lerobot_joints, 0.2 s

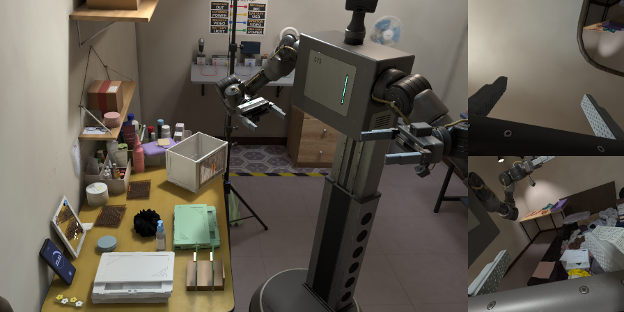R joints 16 39 -18 142 -53 11 -105, 305 -64 499, -2 100 -7, 99 1 -17, 110. L joints -16 57 70 139 -61 6 -85, 402 446 672, 92 -40 -6, 40 91 7, 110. Torso joints 934. Base. Camera 1113 957 1091, -48 -73 -49, -85 53 5
{"right_j1.pos": 15.7, "right_j2.pos": 39.1, "right_j3.pos": -18.2, "right_j4.pos": 142.3, "right_j5.pos": -53.0, "right_j6.pos": 10.5, "right_j7.pos": -104.7, "right_grip.pos": 100, "left_j1.pos": -16.0, "left_j2.pos": 56.5, "left_j3.pos": 70.4, "left_j4.pos": 139.4, "left_j5.pos": -60.7, "left_j6.pos": 5.6, "left_j7.pos": -84.9, "left_grip.pos": 100, "t1.pos": 934.1, "forward.pos": 0.0, "left.pos": 0.0, "turn_left.pos": 0.0}

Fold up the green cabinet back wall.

{"right_j1.pos": 15.6, "right_j2.pos": 39.2, "right_j3.pos": -18.0, "right_j4.pos": 142.5, "right_j5.pos": -52.9, "right_j6.pos": 10.6, "right_j7.pos": -104.7, "right_grip.pos": 100, "left_j1.pos": -16.1, "left_j2.pos": 56.5, "left_j3.pos": 70.7, "left_j4.pos": 139.5, "left_j5.pos": -60.8, "left_j6.pos": 5.8, "left_j7.pos": -84.7, "left_grip.pos": 100, "t1.pos": 934.0, "forward.pos": 47.0, "left.pos": 0.0, "turn_left.pos": -0.1}
